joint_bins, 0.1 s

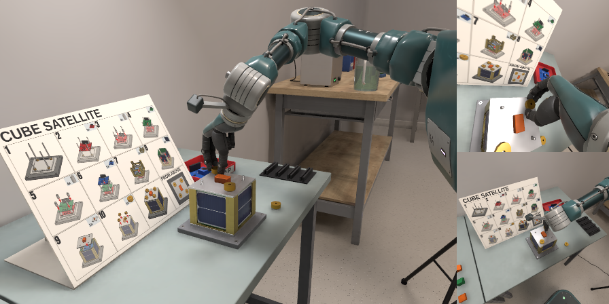R joints 107 37 -115 117 64 -93 126, 511 -132 125, 0 0 -100, 70 -71 0, 20, tips 15 30 124, 24 64 126, 7 65 126, -10 43 56, -22 42 51. Torso joints 630. Base. Camera 269 620 420, 26 -91 -31, -96 -27 -1

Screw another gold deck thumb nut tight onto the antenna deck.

133 139 123 133 120 152 95 62 128 127 128 128 129 128 128 128 128 128 128 128 128 128 128 127 128 128 128
